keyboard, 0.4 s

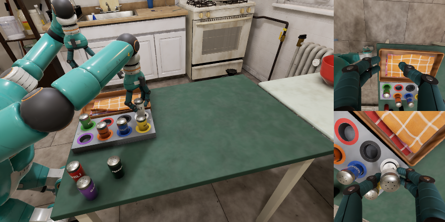R -136 396 554, -1 100 0, 56 0 83, 30, tips 0 -24 145, 12 24 146, -12 22 147. L -392 301 744, 0 100 0, 98 0 20, 40, tips 0 29 145, 12 -28 147, -12 -28 146. Base. Camera 480, -4 61 79, 100 6 0

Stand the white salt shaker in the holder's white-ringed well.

R> a1 f4 s1 x15
